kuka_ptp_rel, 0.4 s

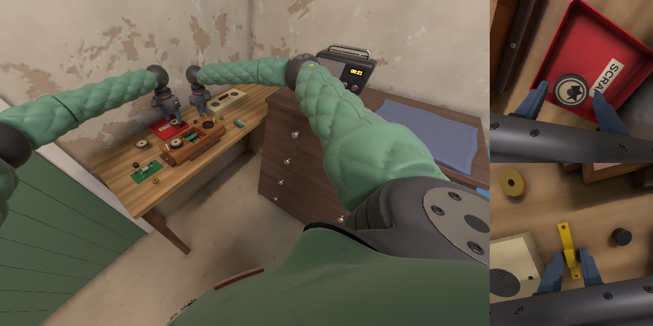R joints 90 31 -102 69 -86 79 -165, 976 -228 17, 0 0 -100, -38 93 0, 26. L joints 87 13 -92 67 88 -86 3, 940 -62 55, 0 0 -100, 78 63 0, 67. Torso joints 590. Base. Head -28 49. Camera 136 -40 545, 57 -31 -76, -48 -88 0

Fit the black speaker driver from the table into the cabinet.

R: PTP_REL {A1 0.17, A2 0.02, A3 0.05, A4 0.01, A5 0.10, A6 0.19, A7 -0.03}
L: PTP_REL {A1 1.64, A2 9.33, A3 -0.50, A4 11.93, A5 0.95, A6 -0.42, A7 2.53}
SET_torso({t1 -3.3})
SET_base({forward 0.0, left 0.0, turn_left 0.05})
